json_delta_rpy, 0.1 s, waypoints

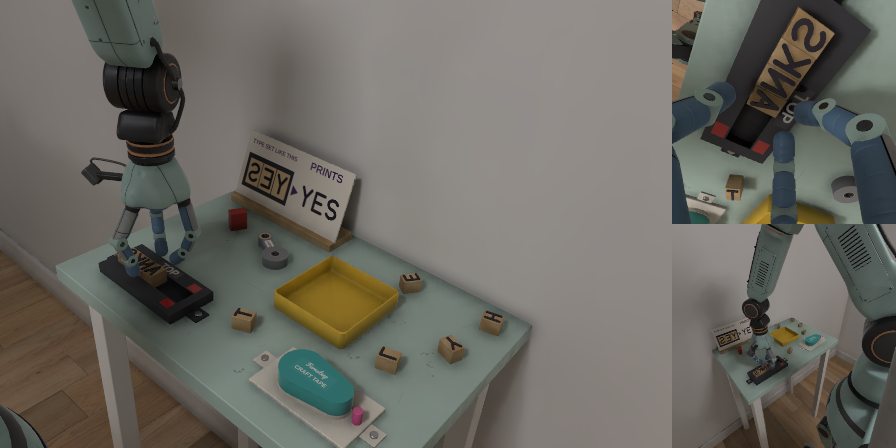R 353 83 49, -1 -4 -100, 99 -13 -1, 40, tips 0 -49 147, 15 9 147, -15 9 146. Base. Camera -147 -479 550, 75 42 -52, 53 -85 7

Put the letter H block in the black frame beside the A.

{"arm": {"position": {"x": 9.7, "y": -14.3, "z": 9.2}, "rotation": {"roll": -0.1, "pitch": 0.1, "yaw": -0.4}, "thumb": {"thumb_x": 0.0, "thumb_y": -0.5, "thumb_z": 0.4}, "index": {"index_x": 0.5, "index_y": 0.9, "index_z": 0.0}, "middle": {"middle_x": -0.9, "middle_y": 0.8, "middle_z": -0.2}}, "base": {"forward": -0.8, "left": 0.2, "turn_left": 0.0}}
